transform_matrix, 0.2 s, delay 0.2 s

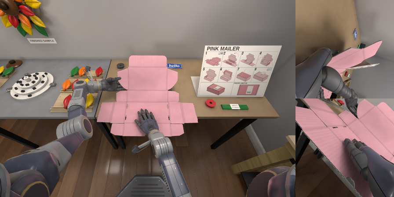R 408 11 755, 25 8 -97, 91 33 26, 34, tips 55 104 74, 27 148 91, 5 159 95, -18 149 92, -39 123 85. L 637 133 929, -9 -93 36, -63 33 70, 96, tips 15 12 123, 21 -106 124, 4 -108 125, -12 -108 121, -28 -105 102. Base. Head 0 52. Camera 105 1 1433, 61 0 -79, 0 -100 0
right matrix: -0.334 0.910 0.247 0.408 0.943 0.325 0.076 0.011 -0.012 0.258 -0.966 0.755; gripper: 0.034; thumb: 0.055 0.104 0.074; index: 0.027 0.148 0.091; middle: 0.005 0.159 0.095; ring: -0.018 0.149 0.092; little: -0.039 0.123 0.085
left matrix: 0.771 -0.630 -0.087 0.637 0.165 0.330 -0.930 0.133 0.614 0.703 0.358 0.929; gripper: 0.096; thumb: 0.015 0.012 0.123; index: 0.021 -0.106 0.124; middle: 0.004 -0.108 0.125; ring: -0.012 -0.108 0.121; little: -0.028 -0.105 0.102
base: 0.000 0.000 0.000
head: 0.001 0.909

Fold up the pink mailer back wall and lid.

right matrix: -0.335 0.928 0.162 0.404 0.942 0.330 0.057 0.010 -0.001 0.172 -0.985 0.740; gripper: 0.019; index: 0.026 0.139 0.102; middle: 0.004 0.146 0.109; ring: -0.018 0.138 0.104; little: -0.041 0.125 0.080
left matrix: 0.636 -0.698 -0.330 0.605 -0.041 0.396 -0.917 0.134 0.771 0.597 0.223 0.930; middle: 0.004 -0.106 0.125; ring: -0.013 -0.107 0.122; little: -0.028 -0.102 0.104
